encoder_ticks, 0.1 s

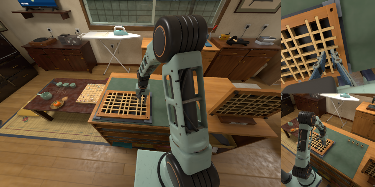R joints -21 33 1 110 0 36 21, 462 168 77, 1 0 -100, 1 -100 0, 20. Torso joints 340. Base. Head 5 48. Camera -2 142 695, 67 6 -74, 9 -100 0
1812,2427,2054,3302,2044,2459,2285,20,340,0,0,2048,2105,2591

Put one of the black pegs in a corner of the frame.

1866,2436,2052,3278,2040,2460,2232,20,340,0,0,2048,2105,2591
